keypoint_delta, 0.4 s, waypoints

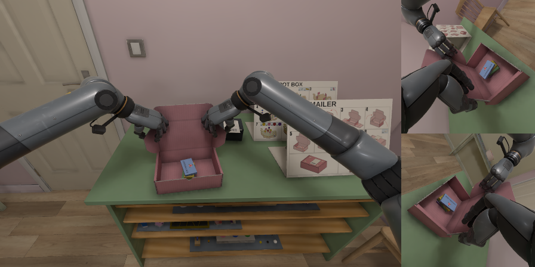R 58 337 495, -5 93 35, -99 1 -16, 21, tips 15 15 124, 24 52 125, 6 53 125, -15 73 121. L -160 337 464, -4 93 35, -99 -1 -10, 21, tips 14 -15 123, 24 -53 124, 6 -53 125, -15 -72 121. Base. Camera 1320, 0 57 82, 100 0 0

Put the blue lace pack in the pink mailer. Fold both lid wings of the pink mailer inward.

R491504487477500500519498511t503526495i499491495m500496497r500497500 L513504491520499505476497505t504474496i499509496m500504497r500503499 B500500500
